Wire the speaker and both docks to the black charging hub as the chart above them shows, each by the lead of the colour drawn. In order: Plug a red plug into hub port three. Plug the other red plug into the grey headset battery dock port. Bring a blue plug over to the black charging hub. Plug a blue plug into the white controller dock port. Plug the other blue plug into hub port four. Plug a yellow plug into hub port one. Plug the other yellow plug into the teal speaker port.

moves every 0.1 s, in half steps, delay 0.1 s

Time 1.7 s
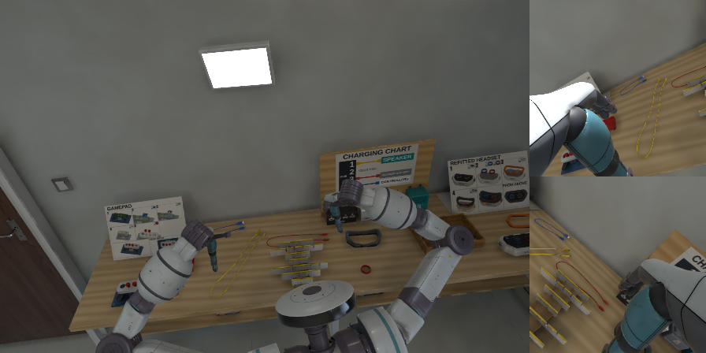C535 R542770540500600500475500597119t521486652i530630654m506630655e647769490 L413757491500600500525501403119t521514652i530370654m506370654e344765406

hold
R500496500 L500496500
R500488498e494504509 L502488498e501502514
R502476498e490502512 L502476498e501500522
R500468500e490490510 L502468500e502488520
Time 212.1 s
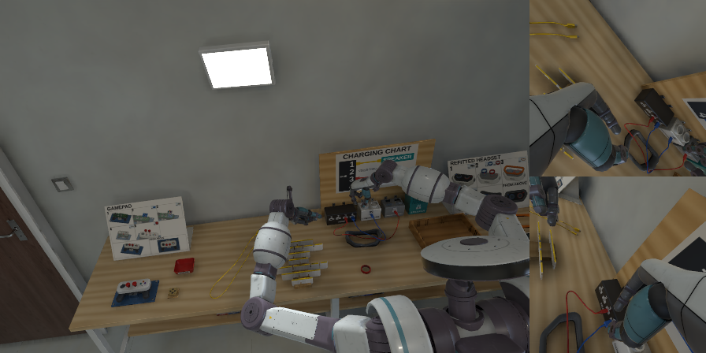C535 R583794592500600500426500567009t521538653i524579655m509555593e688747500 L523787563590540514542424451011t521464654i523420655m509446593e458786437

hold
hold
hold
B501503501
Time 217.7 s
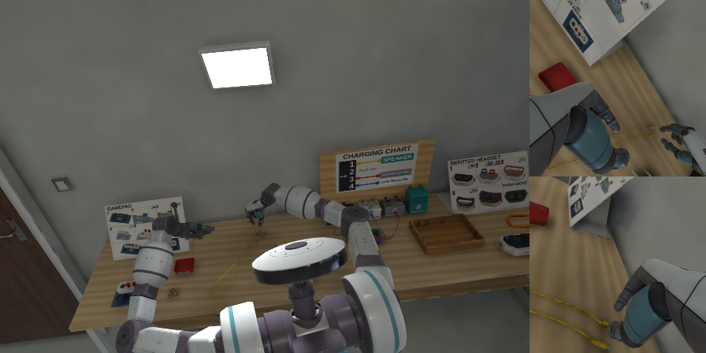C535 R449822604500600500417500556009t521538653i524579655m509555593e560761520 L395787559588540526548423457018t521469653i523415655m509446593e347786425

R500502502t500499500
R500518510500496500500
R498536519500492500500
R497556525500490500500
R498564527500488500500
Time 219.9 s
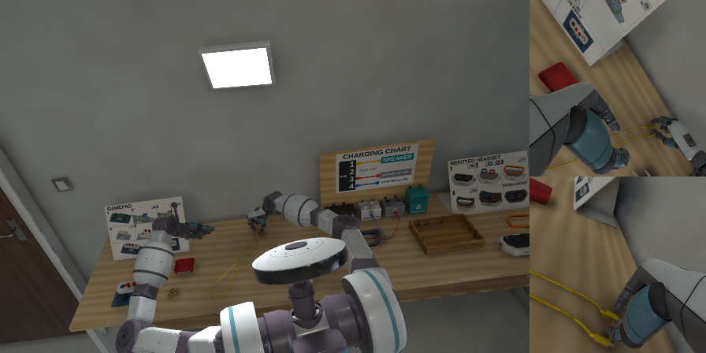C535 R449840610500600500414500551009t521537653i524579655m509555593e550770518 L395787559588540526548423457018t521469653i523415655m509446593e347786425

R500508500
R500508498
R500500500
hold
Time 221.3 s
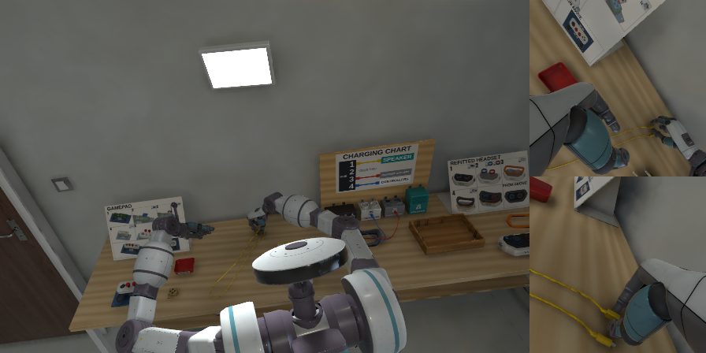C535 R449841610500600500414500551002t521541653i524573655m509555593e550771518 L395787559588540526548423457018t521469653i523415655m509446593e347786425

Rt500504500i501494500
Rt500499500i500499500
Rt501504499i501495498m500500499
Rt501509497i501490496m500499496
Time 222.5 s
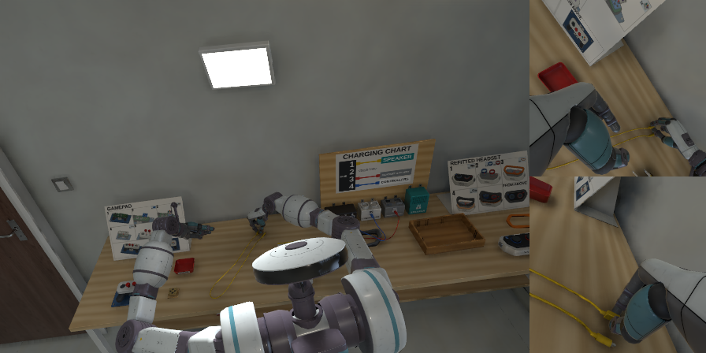C535 R449841610500600500414500551000t521545653i525568655m509554583e550771518 L395787559588540526548423457018t521469653i523415655m509446593e347786425

R502490500 L522512508
R500478500 L544522515502498500500
R500460500m500501498 L565534525503498497500
R499446496500502502500 L578542529
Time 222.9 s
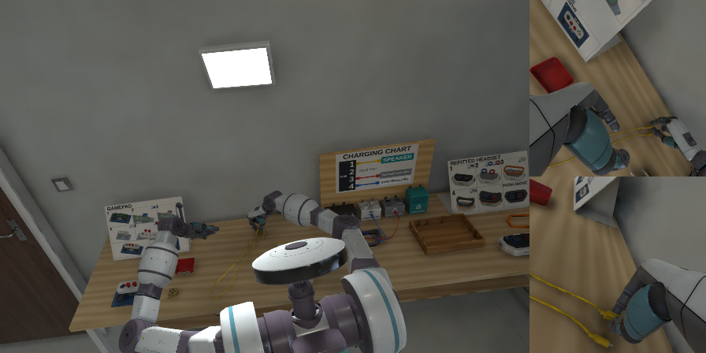C535 R449837610500600500414500551000t521544653i525568655m509554580e551770518 L402790561588540527548424457021t521470653i523413655m509446593e348788427

R499438484504504509500 L580542528502498498500
R497442468510506516500e575488498 L575538525504498499500
R496452454515510523500e596498490 L568530522
R494458442516512529500 L561526518
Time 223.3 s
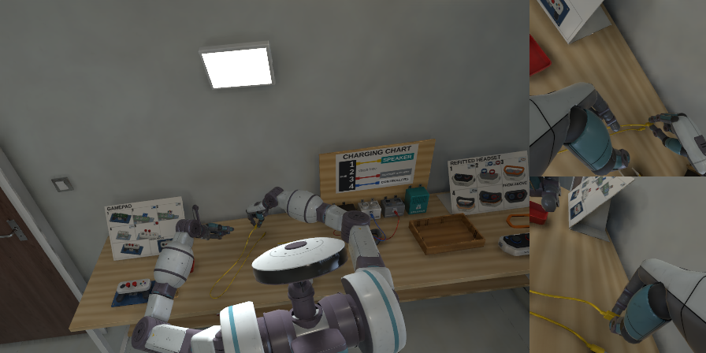C535 R448825606492599506416490554000t521544653i525568655m509555579e561766519 L418799568588538528547424455021t521471653i523413655m509446593e356795433

R493462436517514533500 L555522517
R493462436517514533500 L550522516
R491464437517512533500 L539518512
R491464439519512533500 L526512509e510502510
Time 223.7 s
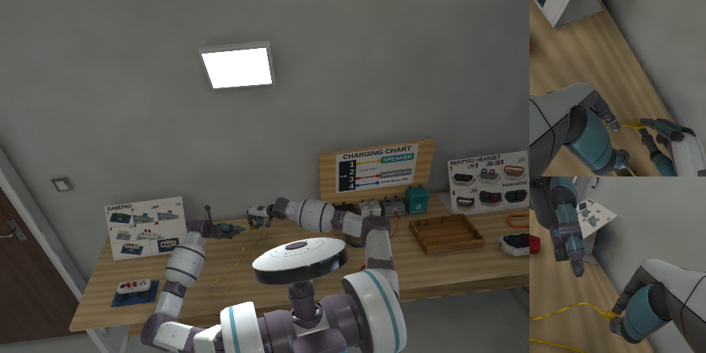C535 R446816593471593520427464559000t521544653i525568655m509555579e580771514 L429804571588538529547424455021t521471653i523413655m509446593e361799438

R491464439519514533500 L511504504
R492466444518514529500
R492476455515512523500
R496484470510508518500
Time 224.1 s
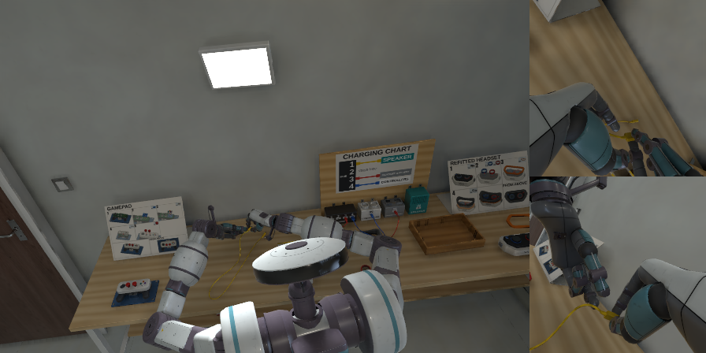C535 R443808580454582535443443559000t521544653i525568655m509555579e589791504 L432805572588538529547424455021t521471653i523413655m509446593e363800440

R498494488
hold
hold
hold
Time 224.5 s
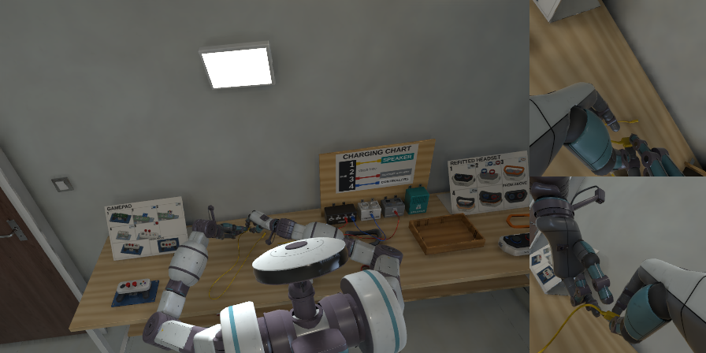C535 R443806578450578539448438558000t521544653i525568655m509555579e589799499 L432804572588538529547424455021t521471653i523413655m509446593e363800440

hold
L507502503503496503500t500498500i500501500
L513504505505494505500
L518508506506494507500t501493499i501506499m500500499
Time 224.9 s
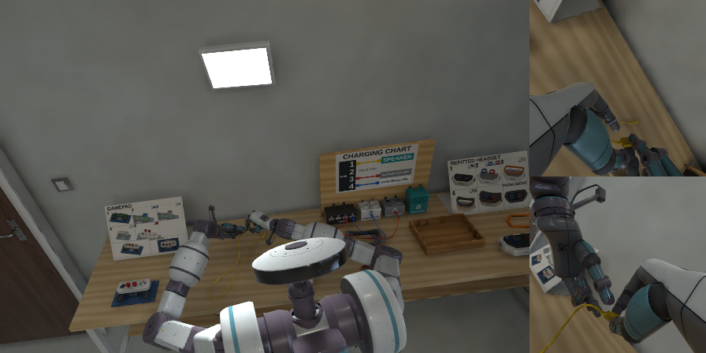C535 R442806578450578539448438558000t521544653i525568655m509555579e589799498 L433805573587539531549425455020t521470653i523413655m509446593e363800440

L518508508506494507500t500498500i500502500m499500500
L516506507503496503500t500498500i500502500
L511504504t500492498i500507498m500500498
Lt499500500i500501500m500499500
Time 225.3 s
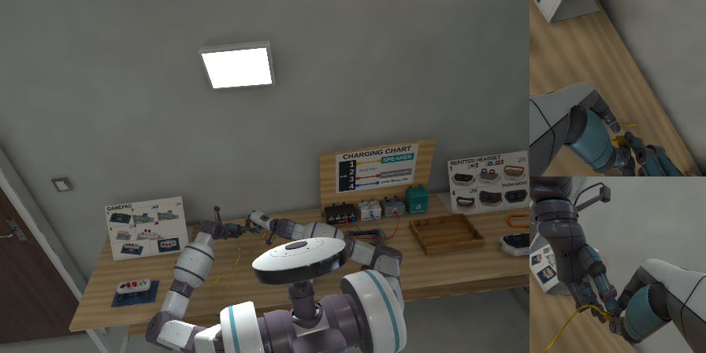C535 R443806578450578539448438558000t521544653i525568655m509555579e588800498 L436806574584541535553428455015t522466653i523416655m508446593e365801440

Lt500502500
L500500500m500500501
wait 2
Lt500498500i500501500
Lt500495500i500504500
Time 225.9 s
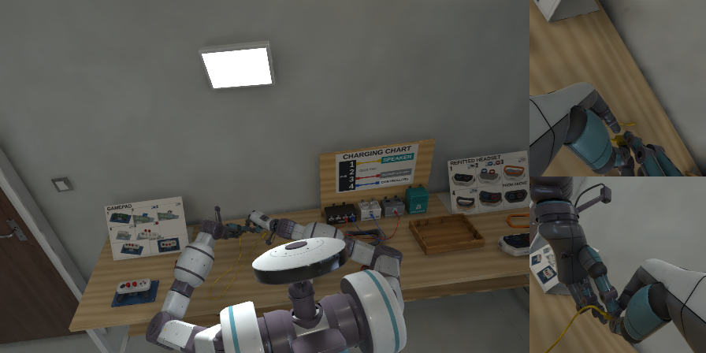C535 R443806578450578539448438558000t521544653i525568655m509555579e588800498 L436807574584541535553428455015t521467653i523417655m509446593e365802441

hold
Lt500496500i500504500
Lt500497500i501505500
Lt500497500
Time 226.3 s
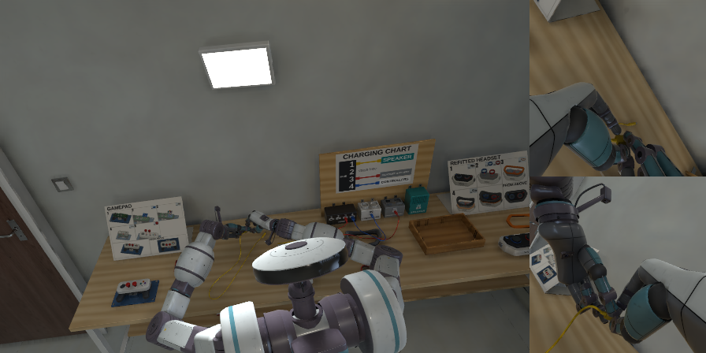C535 R443806578450578539448438558000t521544653i525568655m509555579e589799498 L436807574584541535553428455008t522462653i523422655m509446593e365802441

Lt500497500i501505500
Lt500497500i500499500
Li500504499
Lt501489497i502513496m500500497
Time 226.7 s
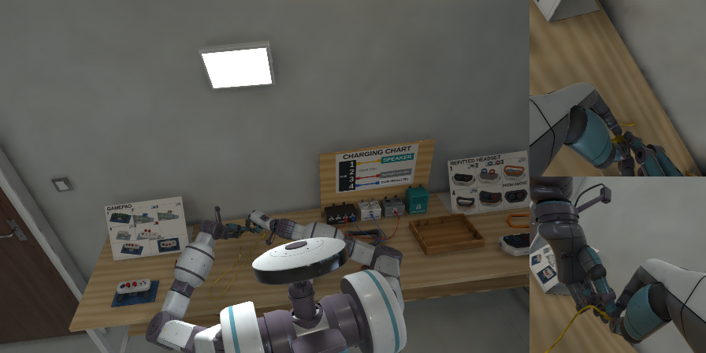C535 R443806578450578539448438558000t521544653i525568655m509555579e589799498 L436807574584541535553428455004t522459653i524423655m509446593e365802441

Lt501482494i503521493m500501496
Lt502479493i504522492
Rt503513496i502488495 Lm500500496
Lm500500496
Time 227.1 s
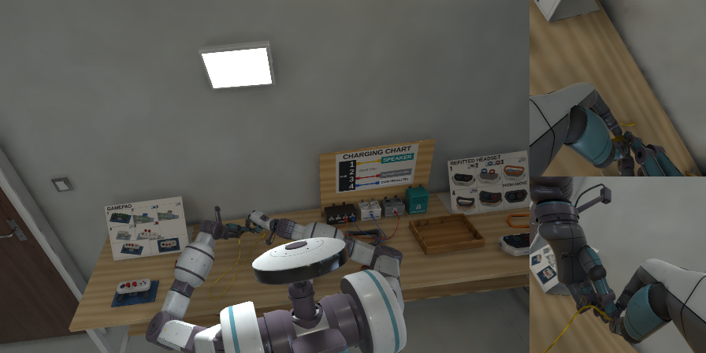C535 R443806578450578539448438558000t521544653i525568655m509555579e589800498 L436807574584541535553428455001t522458653i524426655m509446589e365802441

Lm500500496
Lm500500496
hold
Lm500500496
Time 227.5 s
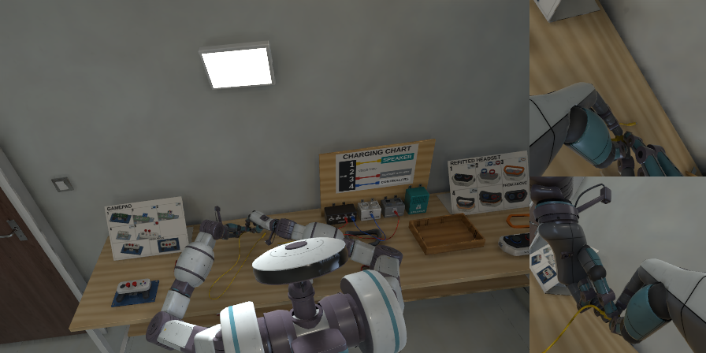C535 R443806578450578539448438558000t521544653i525568654m509555579e589800498 L436807574584541535553428455001t521457653i525426655m509446584e365802441

hold
Lm500499497
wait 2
Rt502507498i501494498
Rt500499500i500499500
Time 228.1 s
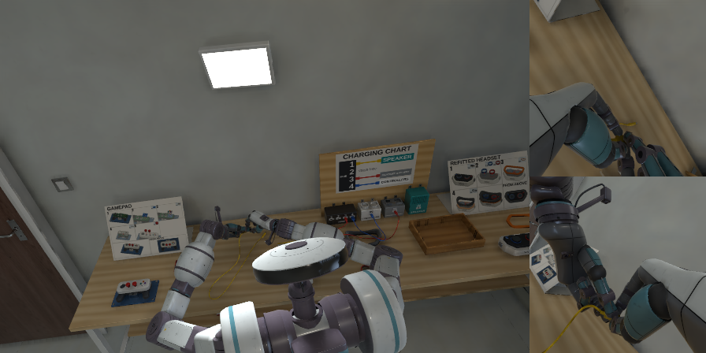C535 R443806578450578539448438558000t521544653i525568654m509555579e589800498 L436807574584541535553428455002t521457653i525426655m509445579e365802441

Ri500501500
hold
Rt501500500i500501500
Rt500499500i500501500
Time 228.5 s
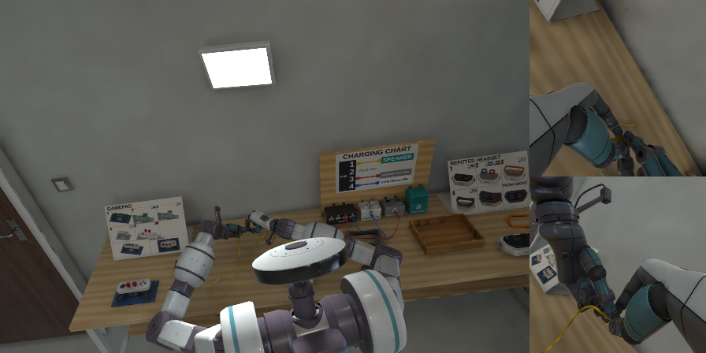C535 R443806578450578539448438558000t521542653i525570655m509555579e589800498 L436807574584541535553428455001t520457653i525426655m509445579e365802441

Rt500495500i499506500m500500501
Rt500493500i499509500m500500502
Rt501495500m500499509
Rt500499500i499504500m500499506
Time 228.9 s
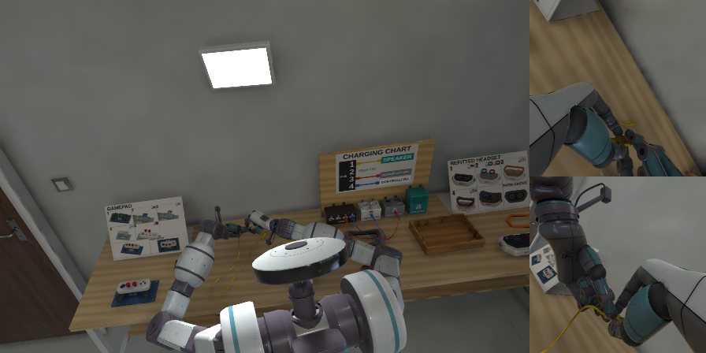C535 R443806578450578539448438558006t521538653i524575655m509555580e589800498 L436807574584541535553428455001t519457653i525426655m509445579e365802441

R504496501t500501500m500497506
R513490505m500498505
R525484511 Lt506480493m500499499
R536478515
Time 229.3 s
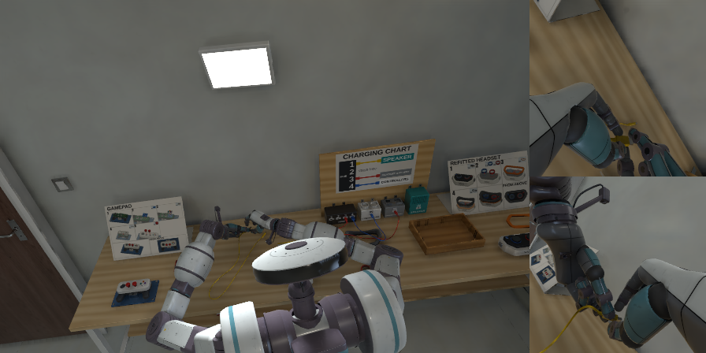C535 R444806579450578539448438558008t521537653i523579655m509552588e590799499 L436807574584541535553428455001t519457653i525427655m509445579e365802441

R538476516502500500500m500501502e533470503
R530480514e528474504
R518488508500500500500m500501502
R507496503m500501501
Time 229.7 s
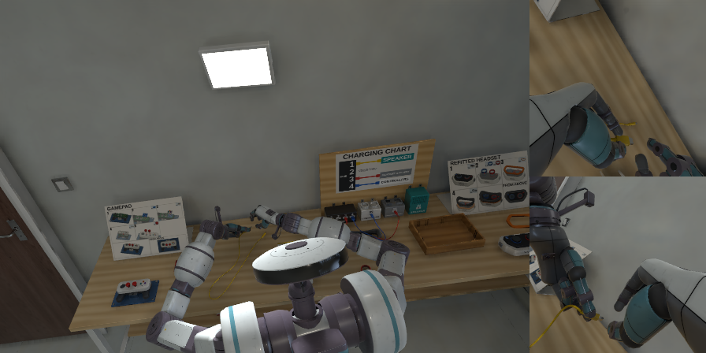C535 R451801582451577540448437558008t521537653i523579655m509553591e596793499 L436807574584541535553428455002t520457653i525426655m509444579e365802441

Rm500501501
hold
hold
R502508508497498495500i500501500
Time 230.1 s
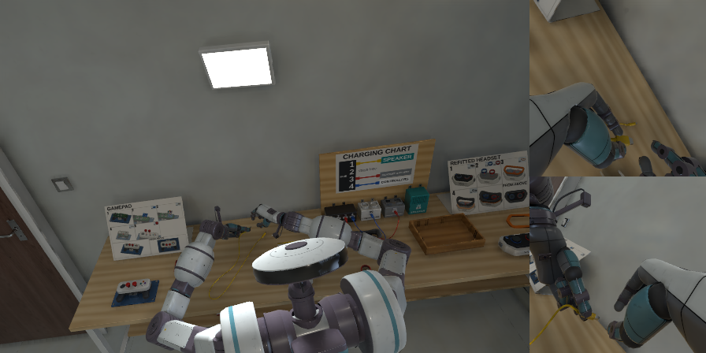C535 R452800582450577539448437558008t521537653i523579655m509554593e596793499 L436807574584541535553428455002t520457653i525426655m509444579e365802441

R502518520493494487500
R505528532488490482500
R508536539485488477500
R509540543484488473500
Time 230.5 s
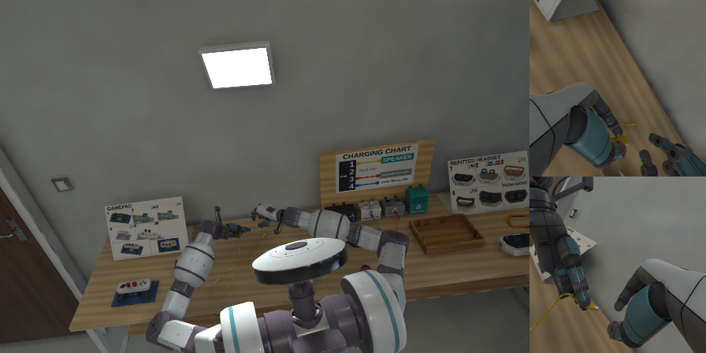C535 R453805587457584532439446558009t521537653i523580655m509554593e596784504 L436807574584541535553428455002t520457653i525426655m509444579e365802441

R509538543482486473500
R509538543482486473500
R510536545484488473500 Lt506480493
R509540543484488473500
